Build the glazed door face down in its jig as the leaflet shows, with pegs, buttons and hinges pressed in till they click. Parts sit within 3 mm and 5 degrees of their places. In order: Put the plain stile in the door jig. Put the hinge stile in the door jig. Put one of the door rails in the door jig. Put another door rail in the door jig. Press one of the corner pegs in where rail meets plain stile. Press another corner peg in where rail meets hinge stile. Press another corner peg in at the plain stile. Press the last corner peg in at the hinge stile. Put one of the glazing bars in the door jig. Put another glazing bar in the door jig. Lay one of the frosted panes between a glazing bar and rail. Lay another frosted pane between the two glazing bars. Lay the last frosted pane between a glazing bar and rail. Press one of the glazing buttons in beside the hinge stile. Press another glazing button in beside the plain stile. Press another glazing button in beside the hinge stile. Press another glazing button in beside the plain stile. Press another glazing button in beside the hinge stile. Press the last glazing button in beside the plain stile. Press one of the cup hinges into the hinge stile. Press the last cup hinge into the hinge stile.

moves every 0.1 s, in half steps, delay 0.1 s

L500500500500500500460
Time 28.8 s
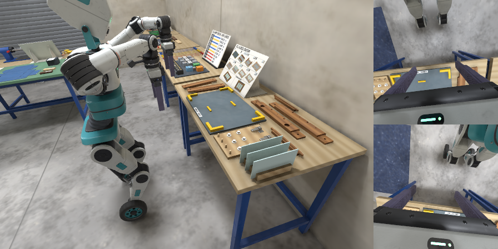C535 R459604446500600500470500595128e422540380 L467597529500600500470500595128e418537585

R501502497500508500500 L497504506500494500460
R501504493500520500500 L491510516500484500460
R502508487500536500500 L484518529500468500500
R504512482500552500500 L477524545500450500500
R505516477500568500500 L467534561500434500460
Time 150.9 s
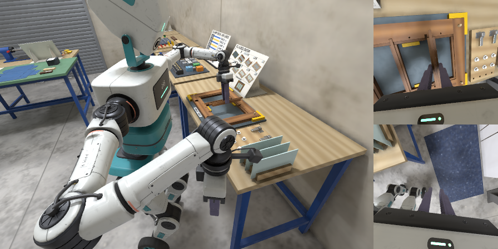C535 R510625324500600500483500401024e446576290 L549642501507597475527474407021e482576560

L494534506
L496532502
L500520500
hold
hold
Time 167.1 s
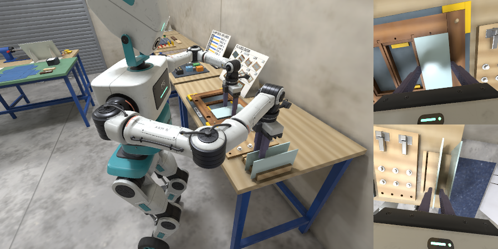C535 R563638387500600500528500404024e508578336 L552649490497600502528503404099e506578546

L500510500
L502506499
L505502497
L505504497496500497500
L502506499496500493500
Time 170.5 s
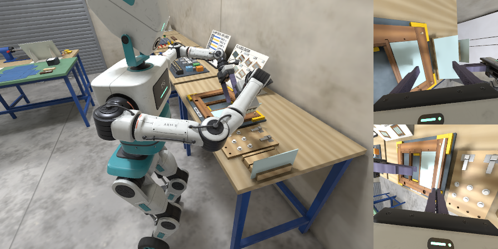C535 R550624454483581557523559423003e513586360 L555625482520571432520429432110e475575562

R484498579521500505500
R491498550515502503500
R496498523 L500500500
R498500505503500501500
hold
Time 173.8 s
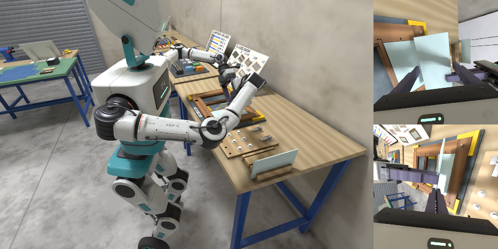C535 R547624470480571568520571432003e512592368 L556629477520571432520429432104e478577561

L500500500500500500490
L500500500500500500490
L500500500500500500490
hold
hold
hold
hold
R500500500500500500521
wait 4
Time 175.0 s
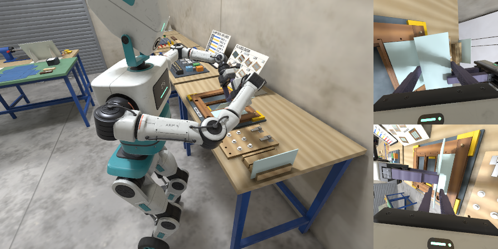C535 R547623470480571568520571432024e512592368 L556629478520571432520430432099e478577561

hold
R502492495 L498502508504500503500
R506480481 L495508523514500504500
R512468459497500499500 L487514543524500507500
R516460434495500498500 L478522564537500509500
R521470409486500496500 L475526580546500514500
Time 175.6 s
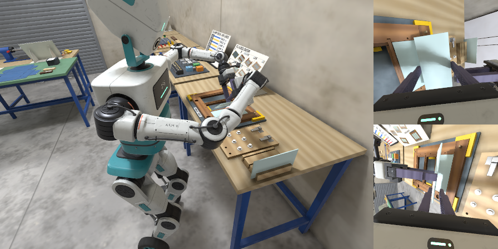C535 R548620465480571567520570431024e513590365 L555631483517578440522437425099e478576561

R523496387476500493500 L474526585549500514500
R525514375468500492500 L474524587549500514500
R526520368466498491500 L474524587549500514500
R526518365465498490500 L476530581544500515500
R528518364463500491500 L479540571539500513500
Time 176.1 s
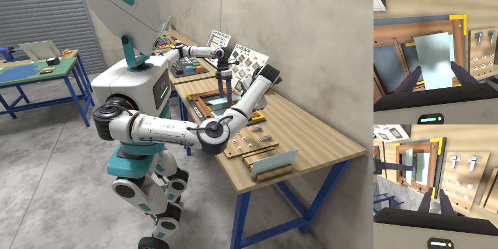C535 R554618434486586550524552418024e512582351 L548638506506598479527478406099e481576560

R528518364463500491500 L485546547527500508500
R526516365465500490500 L494544522514500504500
R526516368465500490500 L498530505
R527516369466500491500 L500512500
R524520385468500492500
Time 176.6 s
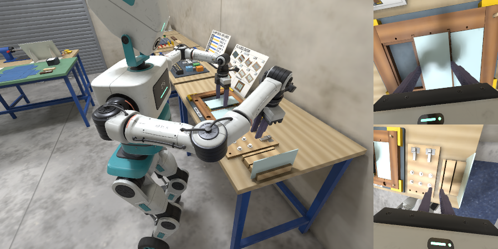C535 R563624394496599516528516405024e508574336 L545649516500600500528500404099e483578559

R517528411476500493500
R511542444485500497500
R505558477493500499500
R502556495
R500534500
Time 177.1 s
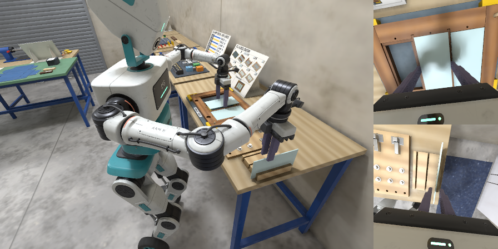C535 R566633377499600500528500404024e506576333 L545649516500600500528500404099e483578559

R500514500
R500504500
hold
hold
L496502502502500504500
L495506503504500507500e518496495
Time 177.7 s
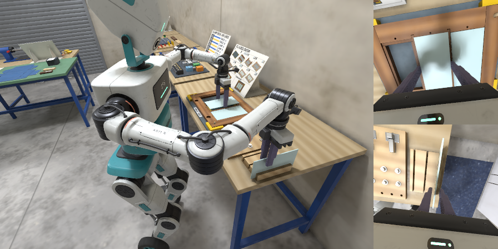C535 R566638377500600500528500404024e506578332 L545649516500600500528500404099e483578559

L496508502504500507500
L500508500
L503506496
L505502497499500498500
L504504498497500495500
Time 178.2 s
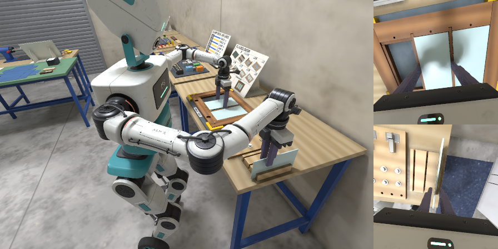C535 R566638377500600500528500404024e506578332 L545651516496600502528503404099e486578558

L500506500496500493500
L498504501497500495500
L496502502
hold
hold
